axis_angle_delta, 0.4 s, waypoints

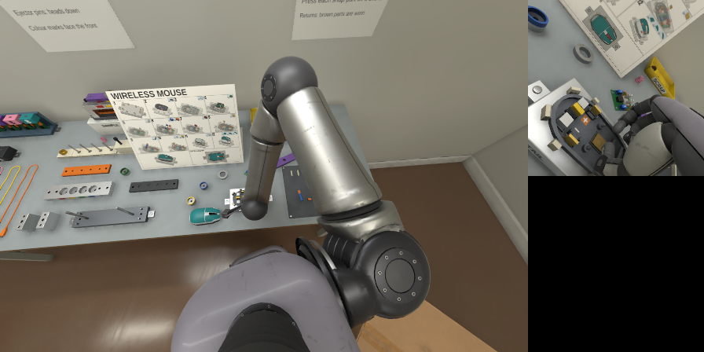R 351 -61 37, 0 0 -100, 97 -26 0, 7, tips 14 25 91, 15 54 92, 6 36 62, -8 34 55. Base. Head -20 64. Camera 110 -22 686, 42 -15 -90, -34 -94 0

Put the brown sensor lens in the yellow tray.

position: 0.1 -0.1 -1.9; rotation: -0.16 -0.56 0.81 0.5; gripper: 0.7; thumb: 0.0 0.0 0.0; index: 0.0 0.0 0.0; middle: 0.0 0.0 -0.1; ring: 0.0 0.0 -0.1
base: 0.0 0.0 0.0
